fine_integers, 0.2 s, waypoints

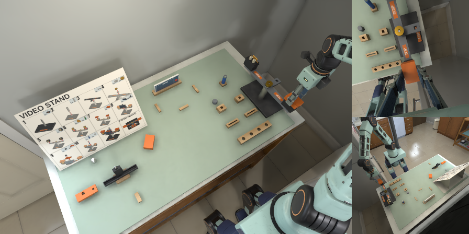R 349 -324 195, -1 2 -100, -2 -100 -2, 40. Base. Camera 169 357 987, 40 -25 -88, -52 -85 0
34910,-32394,19452,-31248,320,89,3965,0,0,0

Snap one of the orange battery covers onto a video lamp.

34986,-32328,19152,-31265,322,69,3061,-12,1,-3
